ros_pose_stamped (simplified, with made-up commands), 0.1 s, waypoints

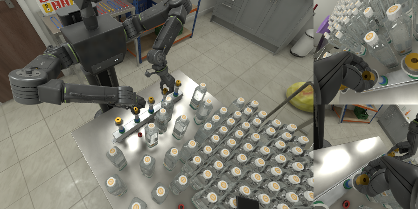R 448 -42 168, 5 -15 -99, -35 92 -16, 20, tips 13 23 104, 20 57 105, 5 56 105, -8 34 51, -18 33 46. L 449 156 168, -14 -4 -99, -93 -34 15, 20, tips 13 -23 104, 20 -55 105, 5 -56 106, -8 -34 52, -17 -33 46. Base. Camera 831 -242 823, -43 38 -82, 64 77 3
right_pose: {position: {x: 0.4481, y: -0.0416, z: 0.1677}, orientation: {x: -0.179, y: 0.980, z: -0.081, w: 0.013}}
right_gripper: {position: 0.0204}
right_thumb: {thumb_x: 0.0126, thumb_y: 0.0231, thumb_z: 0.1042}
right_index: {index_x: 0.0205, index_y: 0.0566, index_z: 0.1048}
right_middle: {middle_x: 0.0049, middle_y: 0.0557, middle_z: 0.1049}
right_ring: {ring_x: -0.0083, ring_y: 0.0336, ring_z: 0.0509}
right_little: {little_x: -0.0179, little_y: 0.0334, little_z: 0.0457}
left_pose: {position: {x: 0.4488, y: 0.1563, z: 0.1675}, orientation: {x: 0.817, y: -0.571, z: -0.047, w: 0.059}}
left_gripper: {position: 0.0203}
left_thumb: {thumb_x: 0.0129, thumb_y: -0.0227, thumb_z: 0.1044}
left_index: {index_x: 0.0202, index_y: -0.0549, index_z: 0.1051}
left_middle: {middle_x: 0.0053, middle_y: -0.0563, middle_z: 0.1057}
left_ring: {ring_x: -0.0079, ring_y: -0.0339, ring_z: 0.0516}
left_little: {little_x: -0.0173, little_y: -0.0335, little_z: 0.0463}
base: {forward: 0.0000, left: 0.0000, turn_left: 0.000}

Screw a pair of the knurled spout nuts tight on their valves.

right_pose: {position: {x: 0.4485, y: -0.0411, z: 0.1681}, orientation: {x: 0.159, y: 0.985, z: -0.073, w: -0.011}}
right_gripper: {position: 0.0054}
right_thumb: {thumb_x: 0.0143, thumb_y: 0.0360, thumb_z: 0.1011}
right_index: {index_x: 0.0196, index_y: 0.0512, index_z: 0.1034}
right_middle: {middle_x: 0.0049, middle_y: 0.0483, middle_z: 0.1024}
right_ring: {ring_x: -0.0083, ring_y: 0.0336, ring_z: 0.0495}
right_little: {little_x: -0.0180, little_y: 0.0344, little_z: 0.0437}
left_pose: {position: {x: 0.4495, y: 0.1565, z: 0.1669}, orientation: {x: 0.583, y: -0.809, z: -0.059, w: 0.042}}
left_gripper: {position: 0.0060}
left_thumb: {thumb_x: 0.0138, thumb_y: -0.0353, thumb_z: 0.1013}
left_index: {index_x: 0.0196, index_y: -0.0493, index_z: 0.1038}
left_middle: {middle_x: 0.0052, middle_y: -0.0477, middle_z: 0.1032}
left_ring: {ring_x: -0.0079, ring_y: -0.0339, ring_z: 0.0496}
left_little: {little_x: -0.0173, little_y: -0.0329, little_z: 0.0454}
base: {forward: 0.0000, left: 0.0005, turn_left: 0.000}
